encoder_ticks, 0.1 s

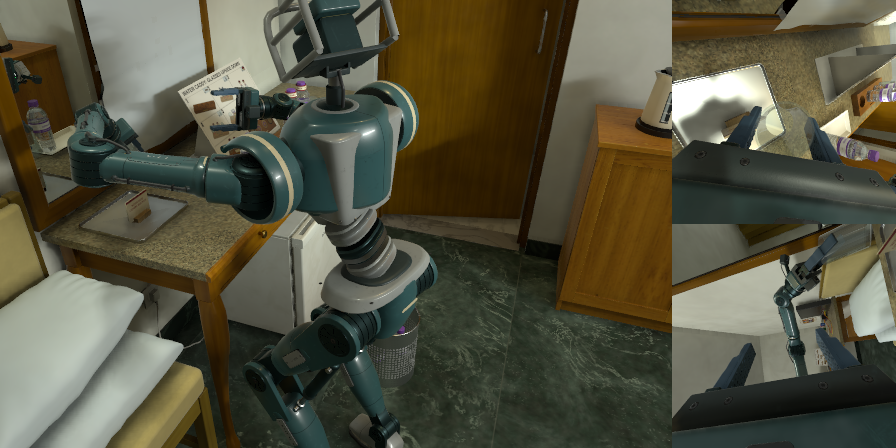R joints 46 45 -45 110 138 -29 25, 472 -32 1059, 22 96 16, 1 16 -99, 85. L joints 98 39 -101 72 117 -51 15, 638 153 944, 35 -53 -77, -26 -85 46, 61. Torso joints 310. Base. Camera -683 867 1580, 54 -66 -53, -77 -63 0
2570,2555,1541,3304,3614,1718,2336,85,3167,2492,901,2872,3382,1465,2223,61,310,0,0,2048

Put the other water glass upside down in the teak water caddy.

2660,2550,1511,3229,3625,1659,2361,85,3146,2574,969,3005,3470,1539,2315,52,310,0,0,2048
